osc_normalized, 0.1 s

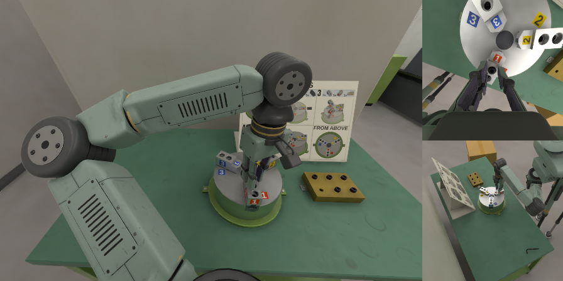R 517 -27 158, 0 0 -100, 61 -79 0, 21. Base. Camera 239 20 485, 76 18 -63, 23 -97 0

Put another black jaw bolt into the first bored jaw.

[0.035, -0.053, 0.024, 0.000, -0.001, -0.025, 0.65, 0.000, 0.000, 0.000]
